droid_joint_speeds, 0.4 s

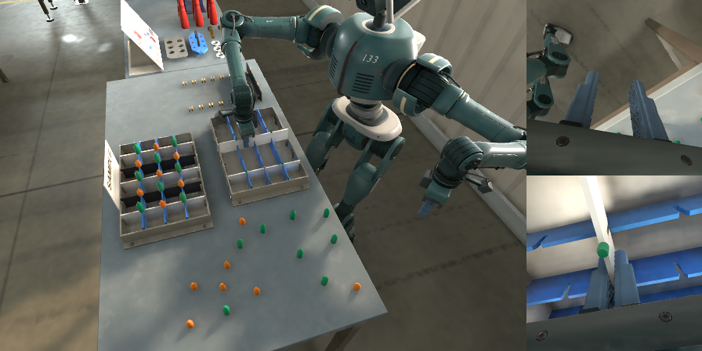R joints 98 38 -112 103 -86 72 85, 445 -155 65, -2 1 -100, -37 -93 0, 4. L joints 129 106 -113 126 -90 108 -53, 274 445 175, 1 0 -100, 96 27 0, 32. Torso joints 413. Base. Camera 931 558 898, -40 -50 -76, -78 62 0

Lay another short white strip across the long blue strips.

[-0.07, -0.01, -0.04, 0.01, -0.10, -0.07, 0.06, 1.00, 0.00, 0.00, 0.00, 0.00, 0.00, 0.00, 0.00, 0.71, 0.000, 0.000, 0.000, 0.000]
